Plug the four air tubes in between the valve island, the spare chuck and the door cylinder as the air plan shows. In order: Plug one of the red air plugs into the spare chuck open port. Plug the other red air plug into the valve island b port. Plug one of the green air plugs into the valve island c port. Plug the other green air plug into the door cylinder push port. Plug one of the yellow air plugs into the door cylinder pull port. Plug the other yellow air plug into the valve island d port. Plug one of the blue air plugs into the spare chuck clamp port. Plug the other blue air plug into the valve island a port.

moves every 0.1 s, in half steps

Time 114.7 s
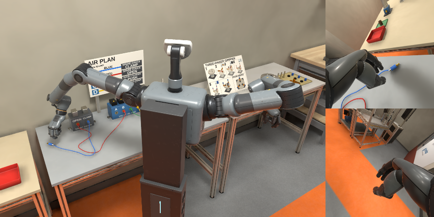C531 R647702551503600505577500436030t517523623i526570624m506570624r487540566e627623483 L331748581495600502533500594021t517472623i525434625m506435624r487460567e396639569

R500500500 L479528492
L492516497500498502500
hold
hold
hold
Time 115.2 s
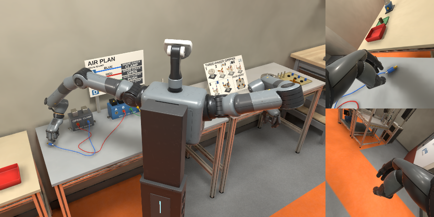C531 R647702551503600505577500436030t517523623i526570624m506570624r487540566e627623483 L328751580495600502530500595021t517472623i525434625m506435624r487460567e396644570

hold
L492504499
L484508497500498500500
L477516492500494500500
L473524490500492498500
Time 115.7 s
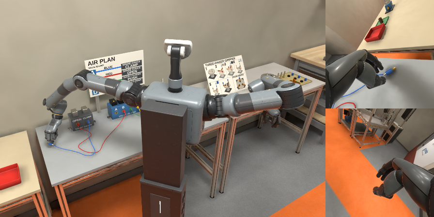C531 R647702551503600505577500436030t517523623i526570624m506570624r487540566e627623483 L325753579495600502528500596021t517472623i525434625m506435624r487460567e395648571

L477528492
L484528495502498500500
L492526497
L496522498500500502500
L498516500
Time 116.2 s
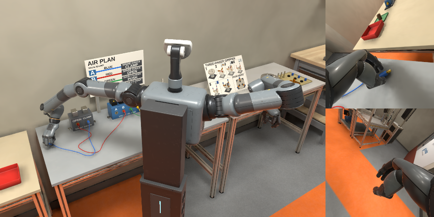C531 R647702551503600505577500436030t517523623i526570624m506570624r487540566e627623483 L321760578495600502526499597021t517472623i525434625m506435624r487460567e395658571

L498510500
L500506500
hold
Lm500499501
hold
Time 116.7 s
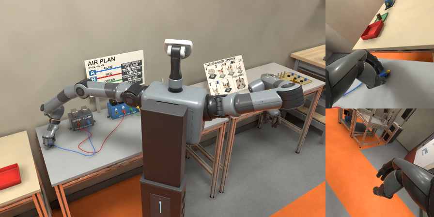C531 R647702551503600505577500436030t517523623i526570624m506570624r487540566e627623483 L321761578495600502526500597020t517472623i525435625m506435624r487460567e395659571

Lm500498501
Lt500495500i500505500m500504501
hold
Li499506500m500504500
Lt500496500i499506500m500505500
